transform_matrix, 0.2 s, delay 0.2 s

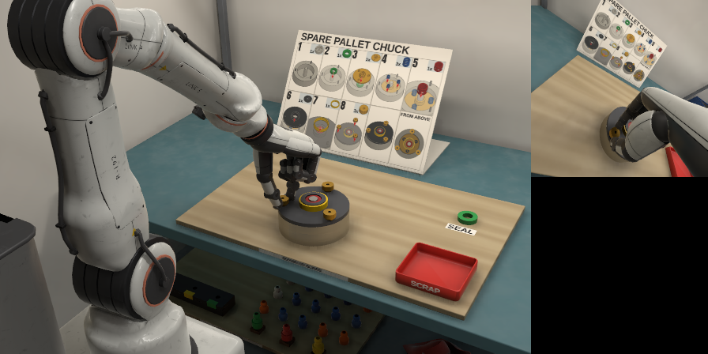R 521 18 90, 0 0 -100, 97 -22 0, 7, tips 19 47 176, 22 87 179, 9 64 89, -14 61 79, -31 60 72. Base. Camera -450 -595 776, 72 49 -49, 53 -85 -6
matrix: 0.224 0.975 -0.003 0.521 0.975 -0.224 -0.004 0.018 -0.004 -0.002 -1.000 0.090; gripper: 0.007; thumb: 0.019 0.047 0.176; index: 0.022 0.087 0.179; middle: 0.009 0.064 0.089; ring: -0.014 0.061 0.079; little: -0.031 0.060 0.072
base: 0.000 0.000 0.000

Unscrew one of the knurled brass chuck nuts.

matrix: 0.221 0.975 -0.003 0.521 0.975 -0.221 -0.006 0.017 -0.006 -0.001 -1.000 0.090; gripper: 0.000; thumb: 0.021 0.049 0.175; index: 0.023 0.081 0.177; middle: 0.009 0.063 0.090; ring: -0.014 0.061 0.080; little: -0.030 0.059 0.073
